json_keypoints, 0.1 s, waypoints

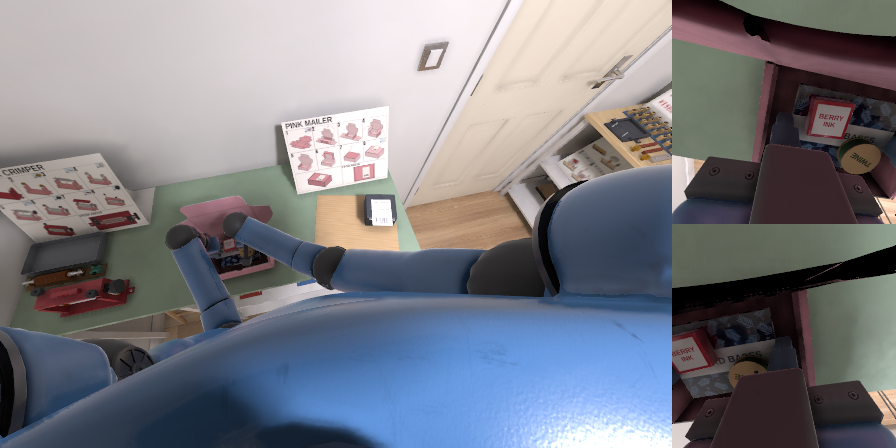R 452 198 855, 12 -1 -99, 4 -100 2, 0. L 446 353 858, 12 2 -99, 5 -100 -2, 0. Base. Camera 90 -13 1668, 42 -10 -90, -22 -97 0
{"right": {"points": [438.0, 199.3, 974.4, 451.5, 207.6, 855.1, 452.3, 187.6, 855.4]}, "left": {"points": [431.0, 350.6, 977.4, 446.0, 343.2, 858.2, 445.0, 363.1, 858.5]}, "base": [0.0, 0.0, 0.000]}

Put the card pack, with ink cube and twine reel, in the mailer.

{"right": {"points": [438.4, 202.6, 943.4, 452.8, 212.9, 824.2, 453.4, 192.9, 824.3]}, "left": {"points": [431.0, 349.6, 943.2, 445.8, 339.5, 824.1, 445.1, 360.0, 824.1]}, "base": [0.0, 0.1, 0.000]}
